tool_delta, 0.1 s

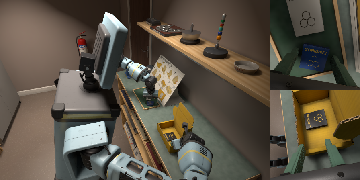R 210 772 616, -15 78 61, 97 0 24, 44. L 99 827 1058, 1 100 9, 99 0 -17, 70. Base. Camera 848, -2 55 83, 100 3 0

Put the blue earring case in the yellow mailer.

R494500506501499501501 L501501501500500500500 B500500500
